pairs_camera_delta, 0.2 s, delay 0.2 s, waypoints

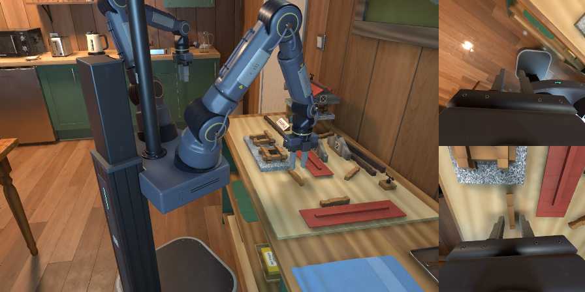R 285 70 1065, 1 90 44, 96 -13 23, 32. L -168 -324 1398, 2 90 44, 62 34 -71, 29. Base. Camera 610, -1 -90 -44

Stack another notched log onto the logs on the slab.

R: position x=-1 y=+5 z=+2 rotation rx=+0.3 ry=+0.6 rz=+0.4 | L: position x=+0 y=+0 z=+1 rotation rx=+0.1 ry=+0.6 rz=+0.4 | base forward=+0 left=+0 turn_left=+0.0
